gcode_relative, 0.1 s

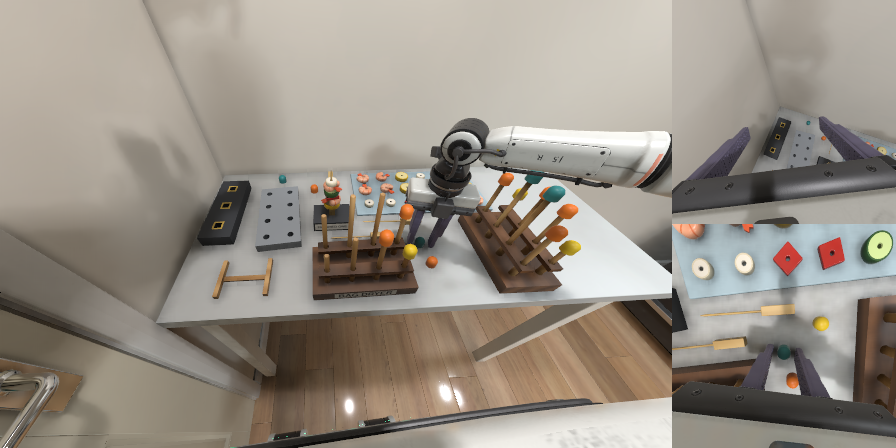R 473 -260 19, 0 0 -100, -31 -95 0, 40. L 611 155 483, 52 24 -82, 42 -91 0, 128. Camera 149 -9 459, 67 -8 -74, -11 -99 0

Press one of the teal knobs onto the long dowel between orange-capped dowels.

T1 G91 G1 X0.1 Y-0.1 Z-0.9 A0.0 B0.0 C-0.3 S39.7
